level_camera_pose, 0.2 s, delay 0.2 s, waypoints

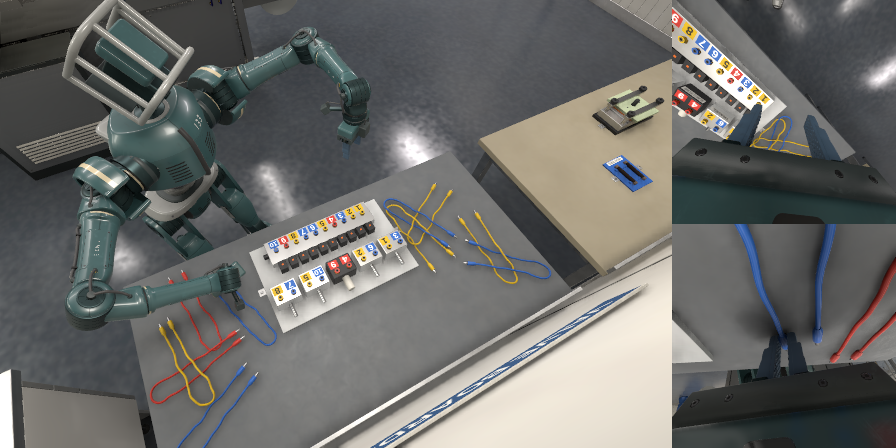R -347 1059 400, -34 88 34, -70 0 -71, 11. L 61 811 738, 0 100 0, 50 0 87, 60. Base. Camera 1955, 1 87 50, 100 -1 0
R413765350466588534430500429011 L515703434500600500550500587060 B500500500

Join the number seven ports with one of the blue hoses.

R413765350466588534430500429000 L515703434500600500550500587032
